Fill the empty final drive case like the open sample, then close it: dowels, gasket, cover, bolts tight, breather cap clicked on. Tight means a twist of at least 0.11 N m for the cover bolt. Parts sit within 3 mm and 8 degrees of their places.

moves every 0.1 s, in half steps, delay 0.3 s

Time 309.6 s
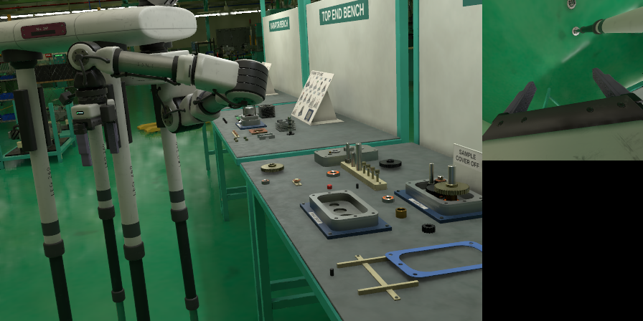C514 R414562531500600500525500597110e501526537

hold
hold
hold
hold
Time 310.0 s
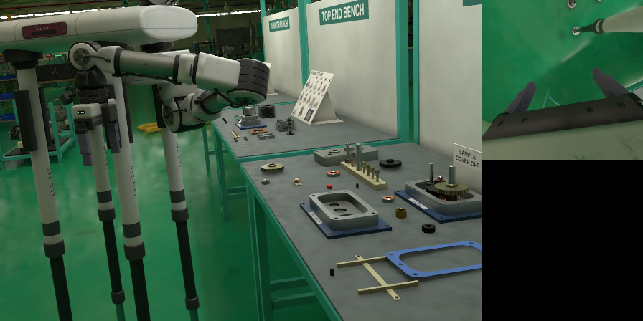C514 R414562532500600500525500597110e501526538

B499497500
B496489500
B493482500
B492480500
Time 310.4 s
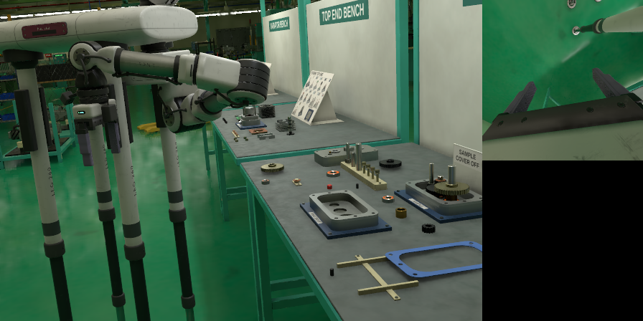C514 R413562532500600500525500597110e501526538

B494485500
hold
hold
hold
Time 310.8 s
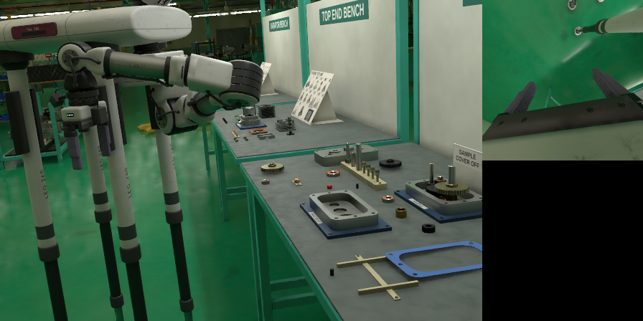C514 R409562525500600500525500597110e497526532

hold
hold
hold
hold
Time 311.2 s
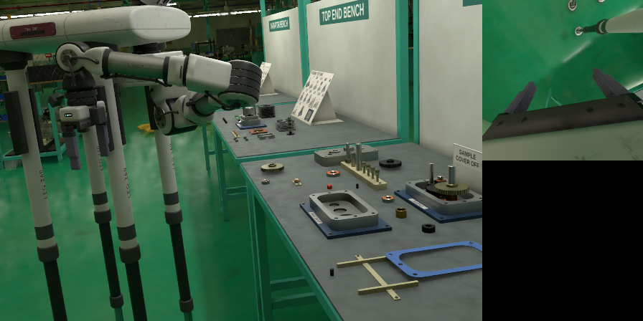C514 R409562525500600500525500597110e496526531

B501504500
B503512500
B505519500
B506520500
B504514500
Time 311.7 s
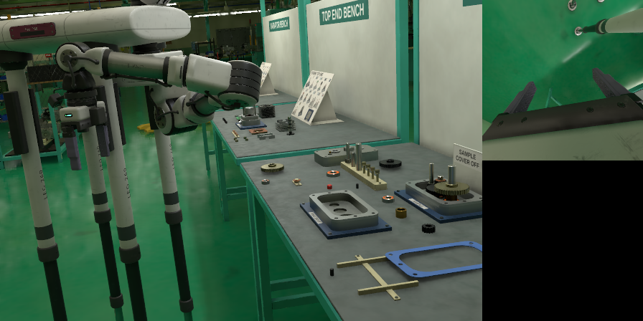C514 R409562526500600500525500597110e496526531

hold
hold
hold
hold
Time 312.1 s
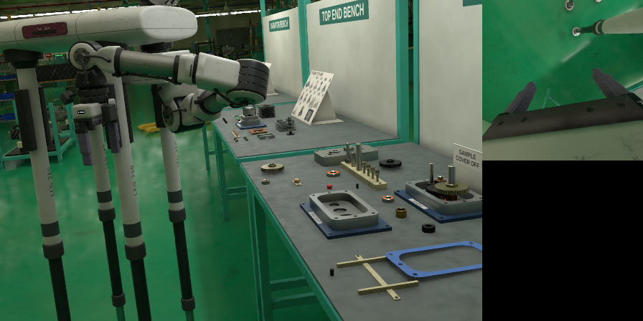C514 R413562533500600500525500597110e500526538

hold
hold
B501500500
B507497500
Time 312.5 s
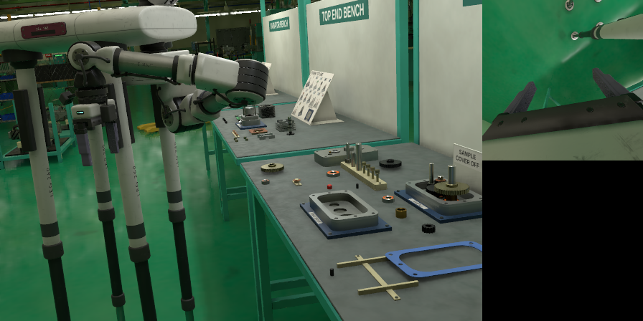C514 R413562532500600500525500597110e500526538

B517492500
B521490500
B515493500
hold
hold
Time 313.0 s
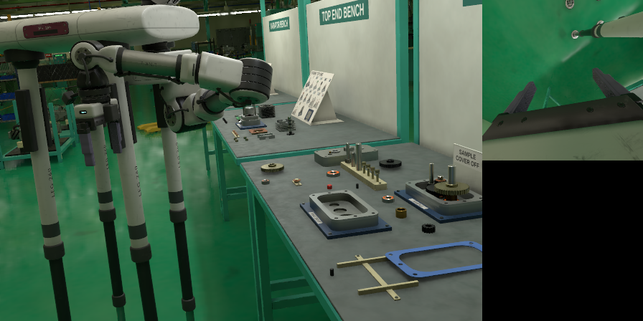C514 R418562528500600500525500597110e505526534

hold
hold
hold
hold
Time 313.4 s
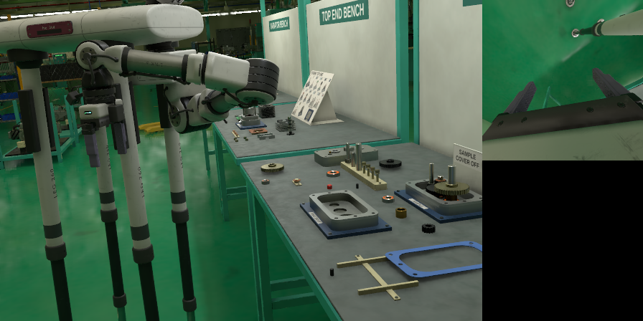C514 R418562528500600500525500597110e506526533

B498500500
B490501500
B478503500
B471504500
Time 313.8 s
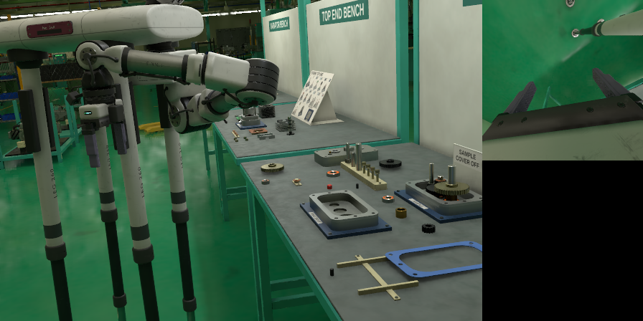C514 R418562528500600500525500597110e506526533

B475503500
hold
hold
hold
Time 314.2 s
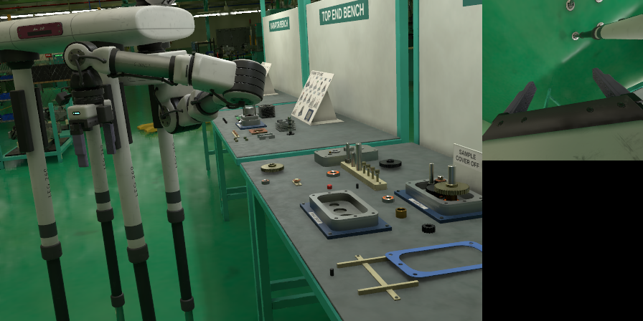C514 R409562531500600500525500597110e499526536

hold
hold
hold
hold
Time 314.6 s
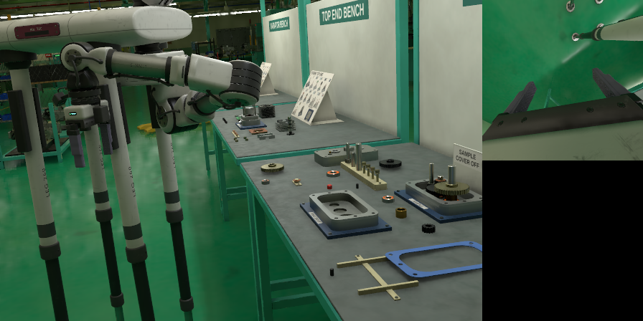C514 R409562531500600500525500597110e496526537

hold
hold
B505499500
B516496500
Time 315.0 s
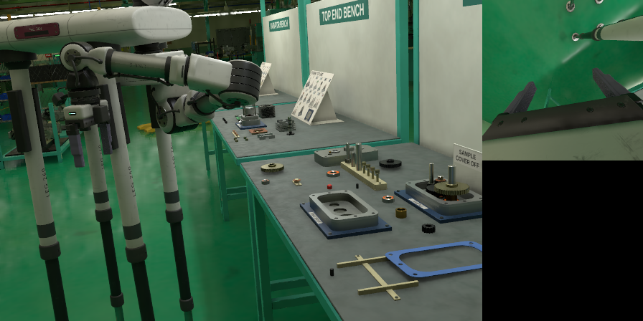C514 R409562531500600500525500597110e496526537

B527494500
B528494500
B518496500
hold
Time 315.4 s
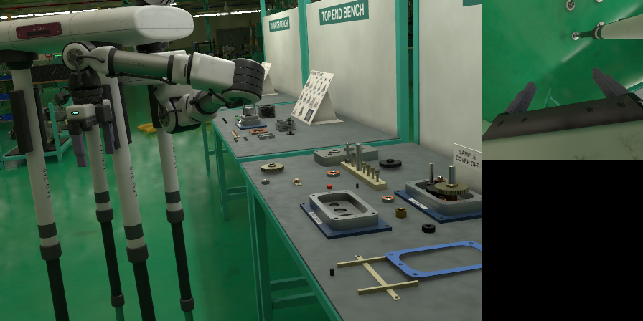C514 R412562530501600500525500597110e498526536

hold
hold
hold
hold
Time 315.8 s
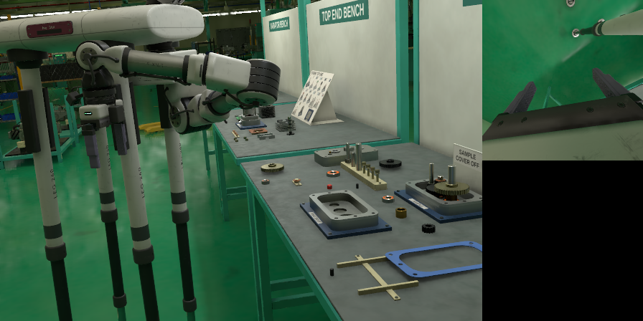C514 R418562526500600500525500597110e506526532

hold
hold
hold
B498501500
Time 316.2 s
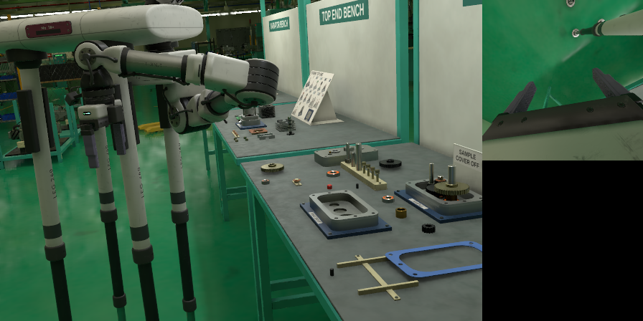C514 R418562526500600500525500597110e505526532

B491505500
B483511500
B481512500
B488508500
hold
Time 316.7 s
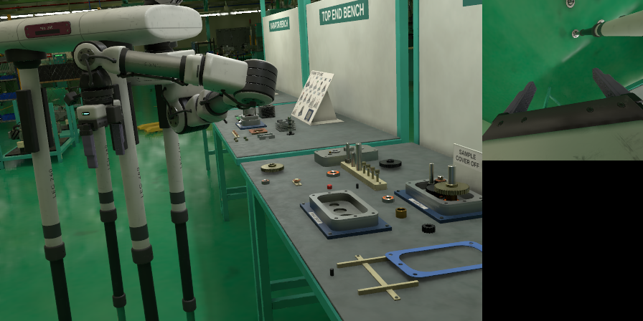C514 R416562528500600500525500597110e504526533

hold
hold
hold
hold
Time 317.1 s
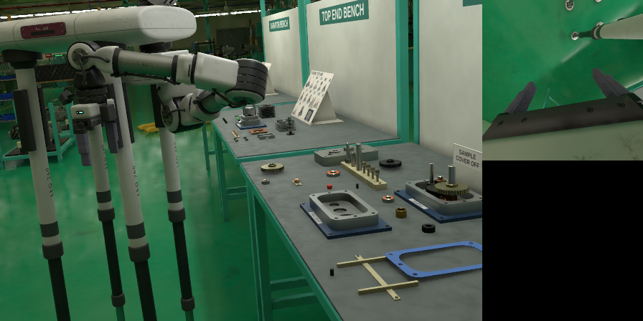C514 R413562532500600500525500597110e500526538

hold
hold
hold
B502499500
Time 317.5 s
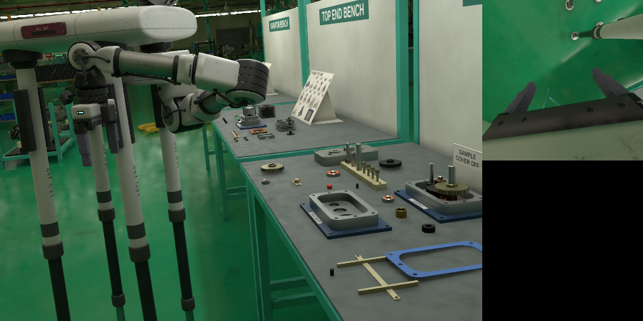C514 R413562532500600500525500597110e500526538

B510495500
B519491500
B520490500
B512494500
hold
